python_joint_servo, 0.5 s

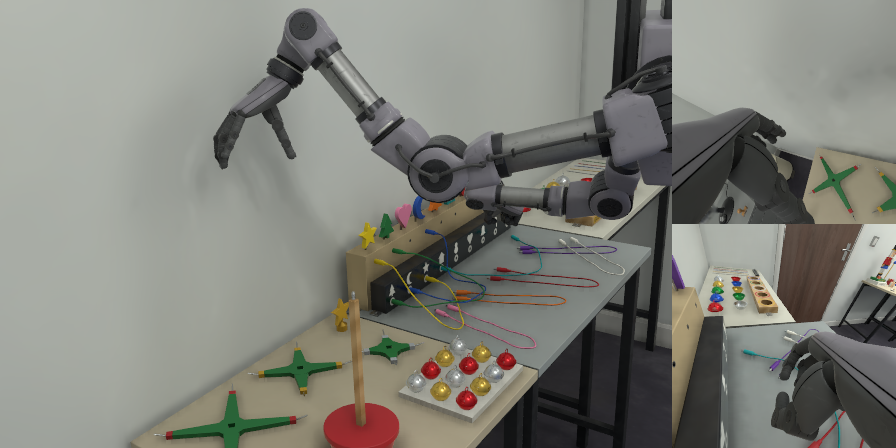R joints 7 22 84 -16 -106 146, 388 -555 108, 27 -30 -91, -83 -56 -6, 6, tips 15 31 108, 22 62 109, 5 44 74, -11 40 66, -27 38 59. L joints 69 2 73 158 109 -166, 694 237 497, -6 9 -99, -86 -51 1, 96, tips 15 12 123, 26 -105 124, 5 -106 125, -16 -106 122, -40 -102 103. Torso joints 519. Base. Camera 128 1345 806, 34 -88 -34, -94 -34 -6
right.servo_j([0.121, 0.389, 1.468, -0.273, -1.854, 2.553])
right.gripper.move(0.006)
right.move_thumb(0.015, 0.031, 0.108)
right.move_index(0.022, 0.062, 0.109)
right.move_middle(0.005, 0.044, 0.074)
right.move_ring(-0.011, 0.040, 0.066)
right.move_little(-0.027, 0.038, 0.059)
left.servo_j([1.203, 0.030, 1.267, 2.754, 1.906, -2.897])
left.gripper.move(0.096)
left.move_thumb(0.015, 0.012, 0.123)
left.move_index(0.026, -0.105, 0.124)
left.move_middle(0.005, -0.106, 0.125)
left.move_ring(-0.016, -0.106, 0.122)
left.move_little(-0.040, -0.102, 0.103)
torso.move(0.519)
base.move(0.000, 0.000, 0.000)

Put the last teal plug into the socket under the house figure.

right.servo_j([0.048, 0.611, 1.324, -0.065, -1.686, 2.630])
right.move_thumb(0.015, 0.031, 0.109)
right.move_middle(0.005, 0.044, 0.075)
right.move_ring(-0.012, 0.040, 0.065)
right.move_little(-0.027, 0.038, 0.060)
left.servo_j([1.203, 0.030, 1.266, 2.753, 1.905, -2.898])
